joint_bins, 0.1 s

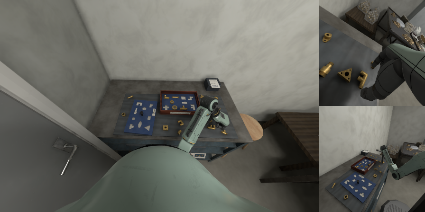R joints 36 20 110 -36 -109 49, 441 -396 874, 0 0 -100, -23 -97 0, 49, tips 19 9 149, 20 102 150, 7 52 90, -13 48 80. Torso joints 572. Base. Camera 104 -2 1544, 60 -2 -80, -3 -100 0

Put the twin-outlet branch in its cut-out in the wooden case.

128 125 125 129 133 132 105 128 129 128 128 128 128 128 128 128 128 128 128 128 128 128 128
